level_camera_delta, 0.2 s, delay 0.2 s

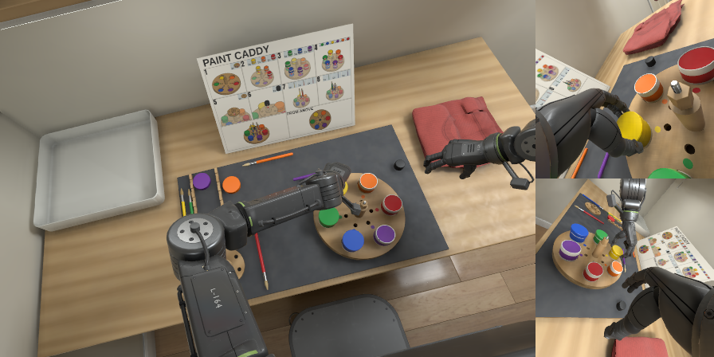R 363 743 321, -1 100 0, -96 0 29, 66, tips 12 0 105, 20 79 105, 5 79 105, -8 34 55, -18 33 50. L 117 825 328, 1 100 0, -46 1 -89, 46, tips 14 -7 104, 20 -64 105, 5 -66 104, -9 -35 47, -18 -35 42. Base. Camera 894, -8 91 40, 100 9 0

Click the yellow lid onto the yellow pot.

R500500502500500500501m500500500r500500500l500500500 L499491500499500500485t504452482i498523494m499524492r500500500l500500500 B500500500
